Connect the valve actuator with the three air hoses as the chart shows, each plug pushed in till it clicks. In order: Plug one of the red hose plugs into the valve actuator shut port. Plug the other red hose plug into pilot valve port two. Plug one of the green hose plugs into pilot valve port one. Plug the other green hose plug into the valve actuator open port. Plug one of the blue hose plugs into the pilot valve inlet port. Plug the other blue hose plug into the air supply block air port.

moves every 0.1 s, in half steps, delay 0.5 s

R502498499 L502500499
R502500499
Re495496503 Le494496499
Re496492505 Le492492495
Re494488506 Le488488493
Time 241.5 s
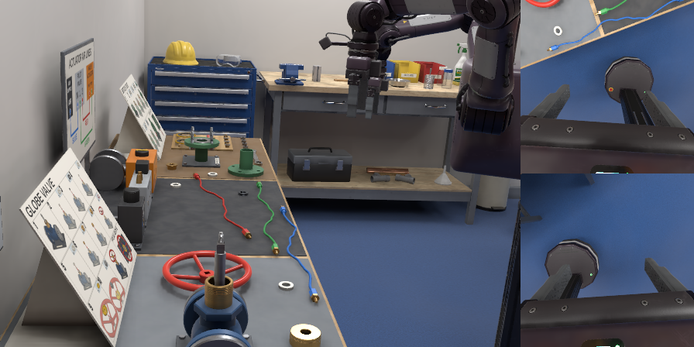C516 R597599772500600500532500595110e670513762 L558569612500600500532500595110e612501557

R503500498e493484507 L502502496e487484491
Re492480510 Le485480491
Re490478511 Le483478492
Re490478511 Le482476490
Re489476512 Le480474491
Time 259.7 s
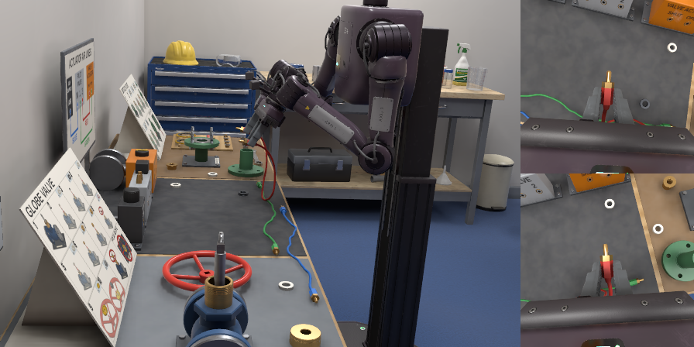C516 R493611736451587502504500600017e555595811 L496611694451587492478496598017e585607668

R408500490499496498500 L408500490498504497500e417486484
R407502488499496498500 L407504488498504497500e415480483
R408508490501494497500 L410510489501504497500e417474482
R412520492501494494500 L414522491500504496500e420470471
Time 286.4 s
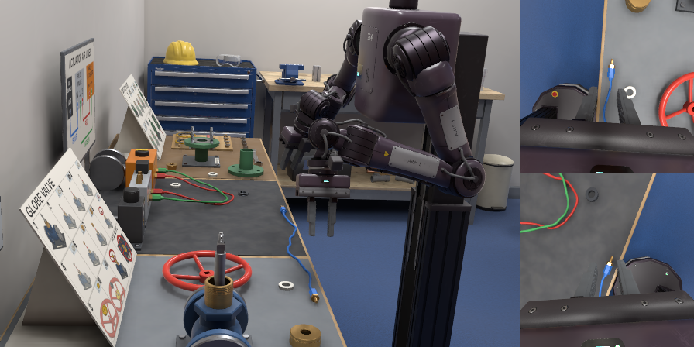C516 R526629695472593526585512551029e569580765 L539629562502595470400499491029e621601597

hold
hold
R501506497502506499500 L501508497
R500516500501512497500 L501516497
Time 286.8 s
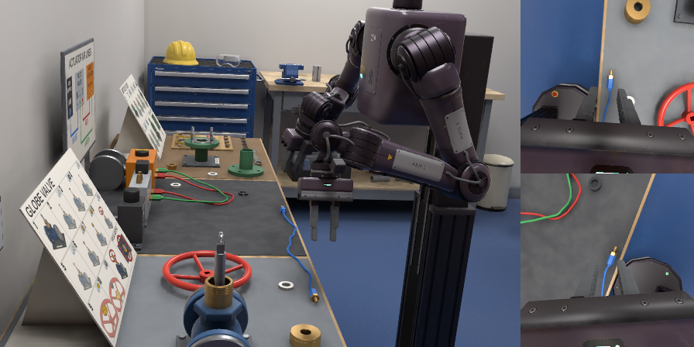C516 R526629693472593525585512551029e569580763 L539629560502595469400499491029e621601595

R500526500500518496500 L498526497
R499534498498526494500 L497534495
R498542497497530492500 L496544490
R498544497497530492500 L495550489
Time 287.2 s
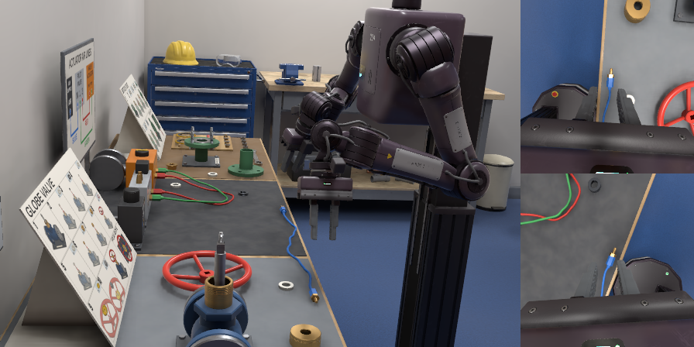C516 R526629693473593526586511550029e569580763 L539629559502595469400499491029e621601595

R498542497497528495500 L495546492
R496538498497528495500 L497538495502500499500
R497528499498522497500 L498528497
R500518500498514497500 L499518498
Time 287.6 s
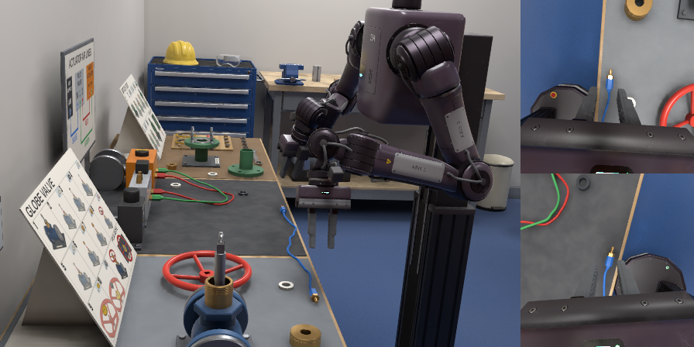C516 R525636693481594529593508535029e571587757 L538636559502595469400500491029e623600590

R503510501499506498500 L502508499
R503502501 L502502499
hold
hold
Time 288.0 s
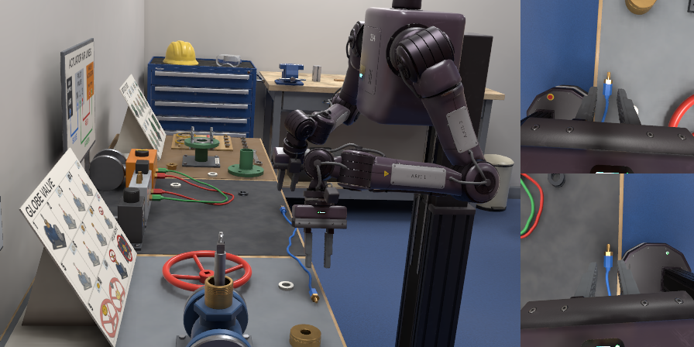C516 R524645692492595530599504514029e573592751 L537645557503595470400500491029e623599585

hold
hold
R500498500
R499498503
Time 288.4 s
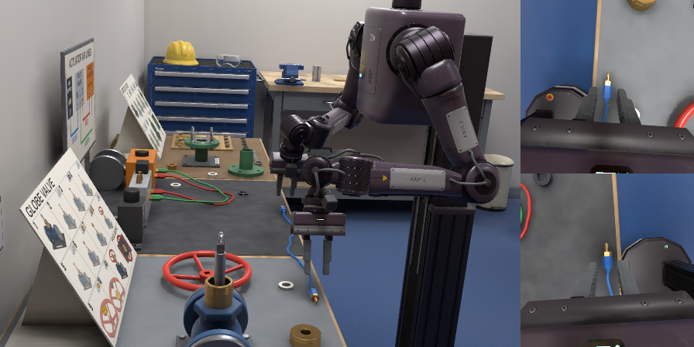C516 R524647692494595529599503510029e574593750 L537647556503595470400500491029e623599584

hold
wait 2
R502514499502502499500 L501514502
R503530501502502496500 L502530503498500501500
R503546501 L502544503
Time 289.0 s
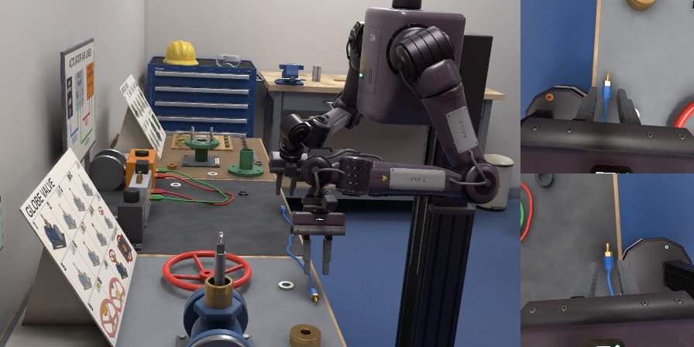C516 R524647692494595529599503510029e574593750 L537647556503595470400500491029e623599585

R503552501501502497500 L501550502
R503546501 L503546501
R500534500 L503534501
R501520502 L501518502
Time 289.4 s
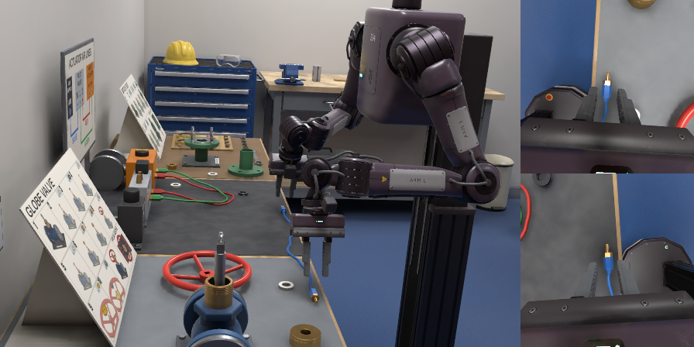C516 R524651692496595530600501509029e574594749 L537652557503595469400500491029e624598581

R501510502 L501508502
hold
hold
hold
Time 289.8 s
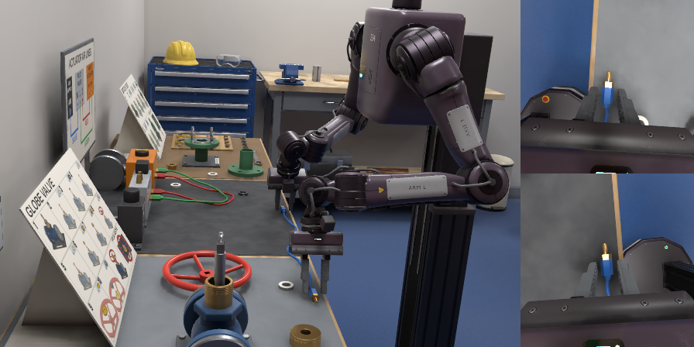C516 R524660692498595531600500508029e577597745 L537660557503595469400500491029e623596573

R503502501500500500471 L501506502500500500471
hold
hold
hold
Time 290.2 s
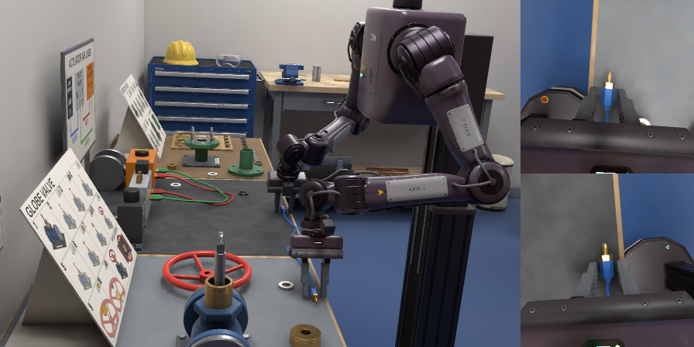C516 R524661692497595531600500508029e578597744 L537661557503595469400500491029e623596573

hold
R500502500
hold
hold
hold
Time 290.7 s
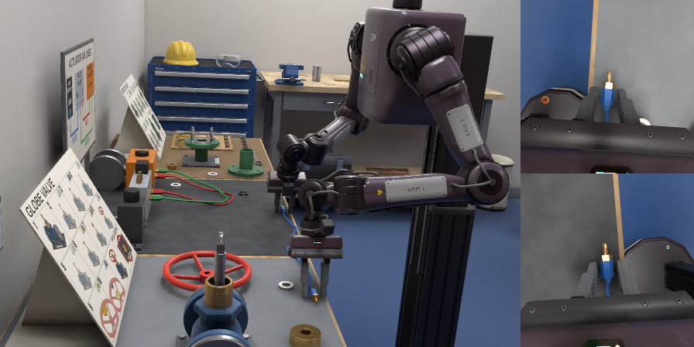C516 R524661692497595531600500508020e578597744 L537661557503595468400500491028e623596572

hold
R501488497501498502500 L498490504501502502500
R501470494501496502500 L497472507501504502500
R499442491499492503500 L498444511500508500500
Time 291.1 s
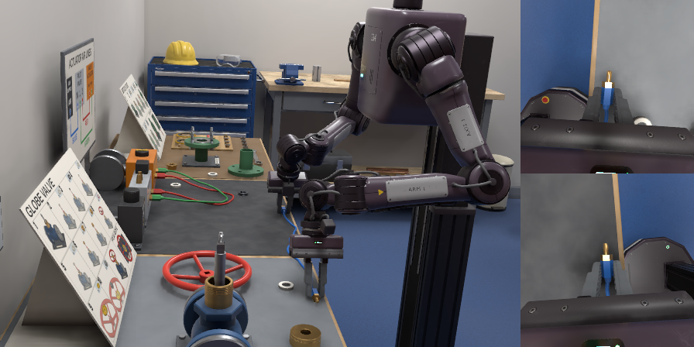C516 R524661692497595531600500508017e578597744 L537661557503595468400500491017e623596572

R500424488499486506500 L498426520497510499500e500510540
R495422484498478508500 L493422533494518499500
R489430483499470510500 L484428546493524500500
R484442482500466512500 L478442552493528500500
R482454483502466511500 L475454554494530502500
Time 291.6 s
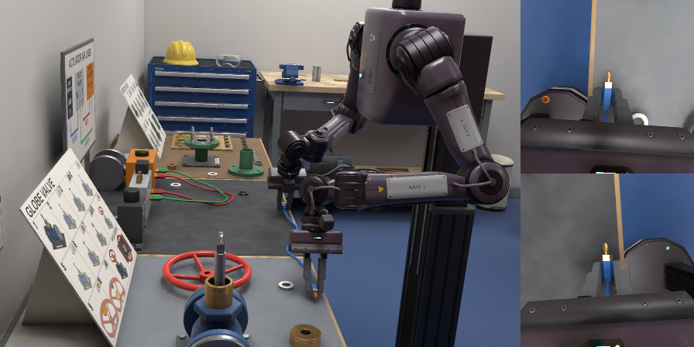C516 R524654691495595531599501512017e574595747 L536655558502595469400500494017e624597576

R481458486504466510500 L473458555494532502500
R481458486505466508500 L474458557495532503500
R483460485505468508500 L477460557496534505500e475510497
R483464485506468506500 L477462557497534507500
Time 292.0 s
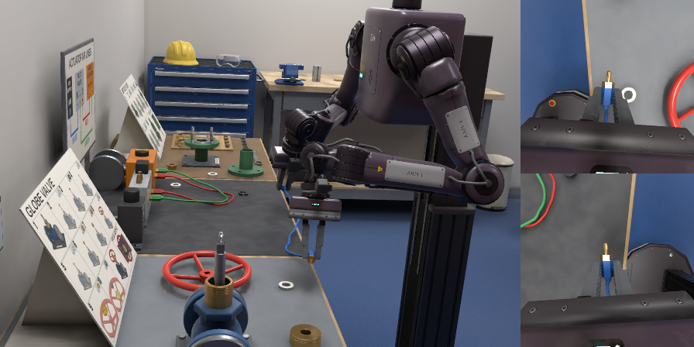C516 R521639687481594528594509533017e568590753 L533639567496593465401500511017e622598578

R482466483506468506500 L474466557500534507500
R484468482506470506500 L474470557502534506500
R484472482508470505500 L476472558502534506500
R483476480508470502500 L476474558500534507500
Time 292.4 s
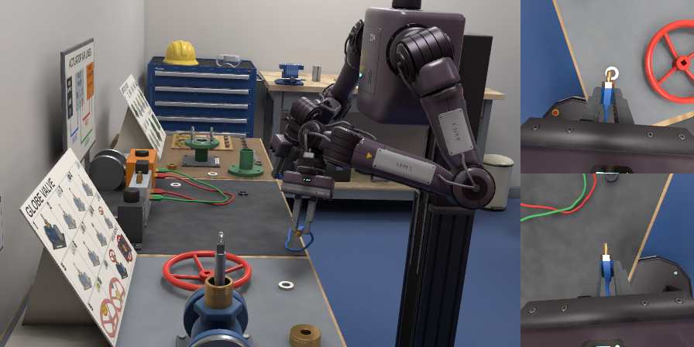C516 R517630684468592525582513556017e563587755 L527630580484592463407499536017e617600575

R483478480510472501500 L477478557500534504500
R485480481510472501500 L477480557499534503500e470512524
R485480481509472499500 L476480558499532503500e468512525
R484480482509472499500 L477482557498532504500e466510522
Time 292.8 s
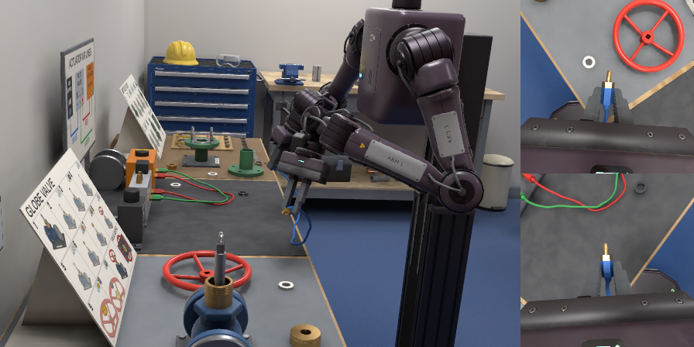C516 R513623680460589521566512574017e560587754 L521623593471590469419494559017e611602575

R485482481507472500500 L478482559498532504500
R484482479507472500500 L477480557498532504500
R484480479504470500500 L477480557498530504500
R484480479504470500500 L477480557497530502500
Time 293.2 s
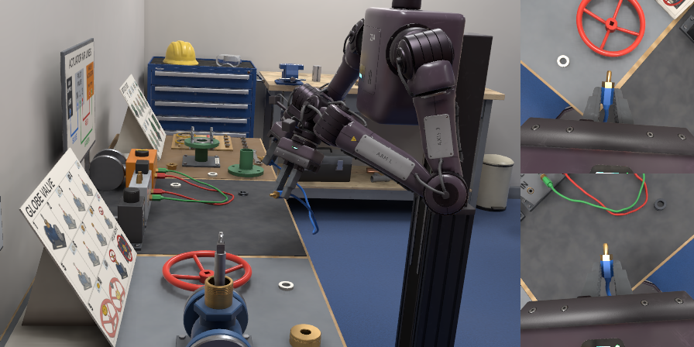C516 R508618675455588517545506589017e558589750 L514618607460589478439493579017e604604579

R485482481504472502500 L479482556497530502500
R488484484502474503500 L480482551497526502500
R491486487499478503500 L486486537497520502500
R495490489498484501500 L493490526498512501500
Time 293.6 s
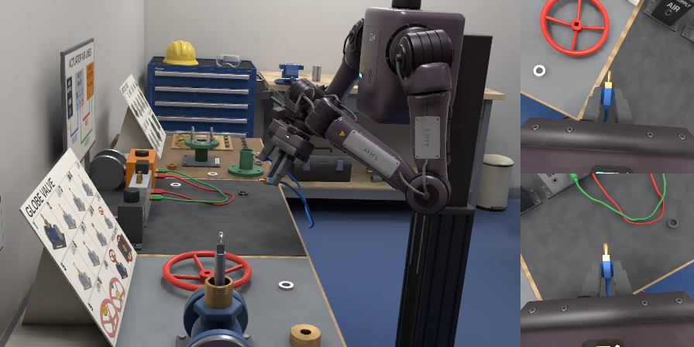C516 R504614671452587511524501597017e558591747 L509614620454588486460494591017e596606583

L498496511500506500500
L501498502
hold
hold
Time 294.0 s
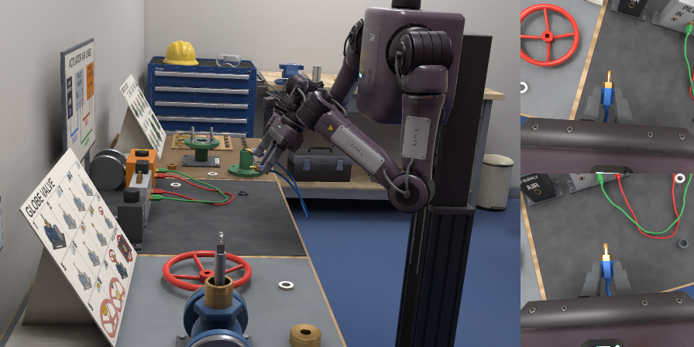C516 R501611668450586503506500600017e560594744 L505611630451587492477496597017e589607589

hold
hold
hold
R503498498
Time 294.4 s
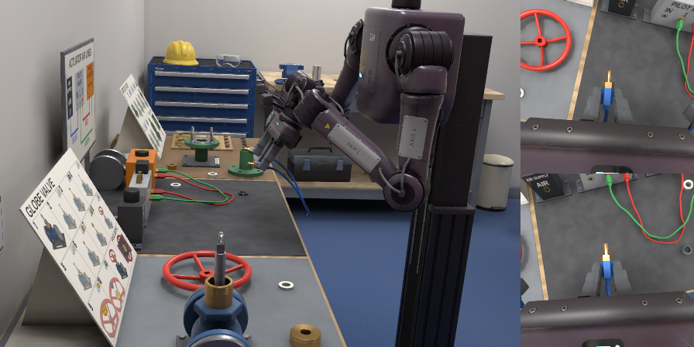C516 R501611667450586502504500600017e562595744 L504611631451587492479496598017e588607590

hold
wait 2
R487500499502498499500 L487500499
R469502496 L469500496499502498500e475500521
R445502492501498497500 L444502493498502497500e461500532
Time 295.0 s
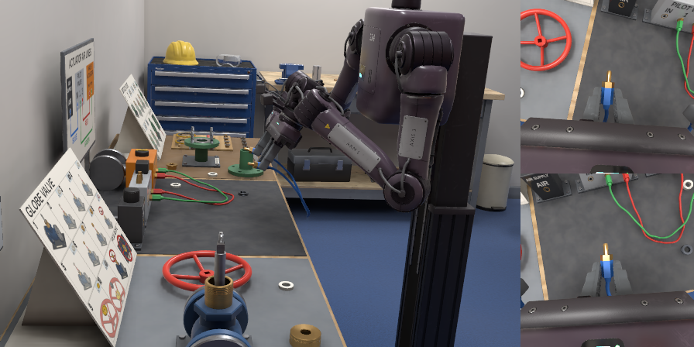C516 R501611667450586502504500600017e561595744 L504611631451587492479496598017e588607590

R425502493500496496500 L425504493498504497500e446496530
R413504494500494496500 L415504493498504497500
R409504492501494497500 L411504490500504496500
R409508492501494497500 L411508490500506496500
R412514492500494496500 L414516491500506496500
